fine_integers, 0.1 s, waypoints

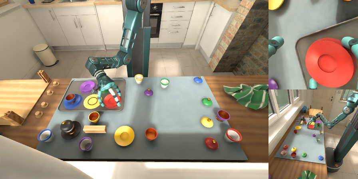R 526 -147 52, 37 30 -88, -68 -55 -47, 123, tips 0 -71 152, 60 35 154, -59 34 153. Base. Camera 947 -1 628, -66 -3 -75, -1 100 -4
52600,-14737,5237,-24191,11538,-2884,12277,0,-7114,15250,6006,3468,15351,-5938,3428,15347,0,0,0

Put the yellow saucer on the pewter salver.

52598,-14739,5316,-24290,11520,-2880,12613,0,-7134,15245,6247,3534,15266,-6156,3523,15308,22,0,4
